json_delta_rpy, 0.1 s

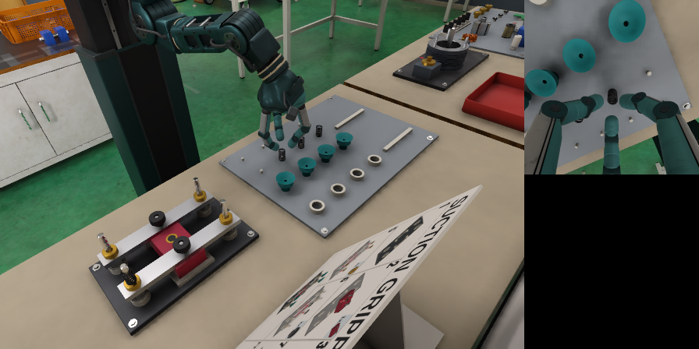R 392 45 913, 0 0 -100, -92 -39 0, 24, tips 0 -21 153, 18 10 153, -18 10 152. Base. Camera 791 -424 1350, -53 53 -66, 74 67 -6

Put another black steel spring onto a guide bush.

{"arm": {"position": {"x": 0.1, "y": -0.1, "z": -4.0}}}
